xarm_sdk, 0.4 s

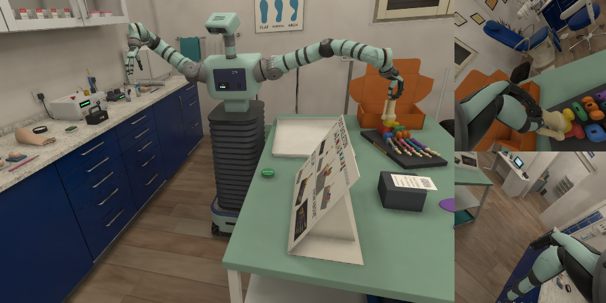R 393 -400 396, 0 0 -100, 100 0 0, 81, tips 13 -10 103, 18 89 104, 3 90 105. L 254 810 220, 1 1 -100, 61 -79 0, 28, tips 13 -20 104, 18 -59 106, 3 -61 106. Base. Camera 1640 435 600, -86 -27 -44, -26 96 -8
right.set_servo_cartesian([392.7, -400.5, 396.0, -180.0, -0.1, 90.0])
right.set_gripper_position(850)
right.move_thumb(12.6, -10.4, 103.3)
right.move_index(17.8, 89.0, 104.3)
right.move_middle(3.4, 89.6, 105.3)
left.set_servo_cartesian([253.6, 809.6, 220.2, 180.0, -0.7, 37.8])
left.set_gripper_position(294)
left.move_thumb(12.9, -19.6, 104.3)
left.move_index(17.6, -59.2, 105.5)
left.move_middle(3.1, -60.9, 105.5)
base.move(0.0, 0.0, 0.0)

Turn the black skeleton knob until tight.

right.set_servo_cartesian([391.8, -400.8, 396.2, -180.0, -0.2, 90.0])
right.move_thumb(12.6, -10.3, 103.3)
left.set_servo_cartesian([253.7, 808.1, 219.5, 180.0, -0.4, 25.0])
left.set_gripper_position(123)
left.move_thumb(13.0, -26.3, 104.8)
left.move_index(17.6, -57.9, 105.4)
left.move_middle(3.5, -59.4, 105.6)
base.move(-0.1, -0.2, 0.0)
